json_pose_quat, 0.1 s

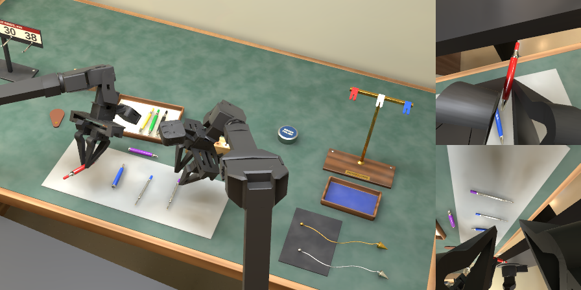R 401 -167 101, -26 40 -88, -76 -65 -7, 34. L 353 38 89, -63 -7 -78, 29 90 -32, 9. Camera -502 -581 1220, 66 24 -72, 40 -91 6
{"right": {"position": [0.401, -0.167, 0.101], "rotation": [0.134, -0.884, 0.397, 0.205], "gripper": 0.034}, "left": {"position": [0.353, 0.038, 0.089], "rotation": [0.317, -0.196, -0.922, 0.104], "gripper": 0.009}}

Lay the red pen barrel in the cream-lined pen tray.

{"right": {"position": [0.411, -0.173, 0.097], "rotation": [0.096, -0.949, 0.245, 0.174]}, "left": {"position": [0.348, 0.064, 0.092], "rotation": [0.317, -0.254, -0.913, 0.026], "gripper": 0.005}}
